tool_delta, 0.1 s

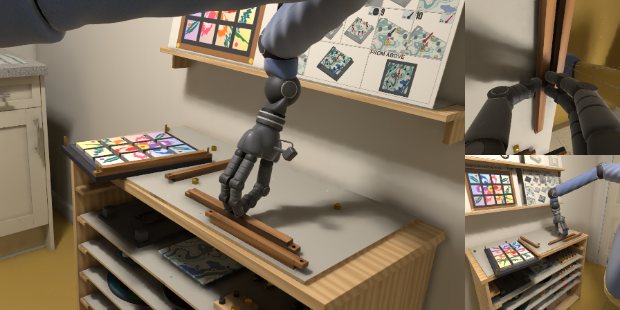R 44 448 962, -28 92 -26, -67 -38 -64, 4, tips 0 -13 176, 15 14 178, -15 14 178. Base. Camera 493, 2 33 94, 100 -7 0

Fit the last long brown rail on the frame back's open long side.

R495509474500500499496t500508497i500493497m500492497 B500500500
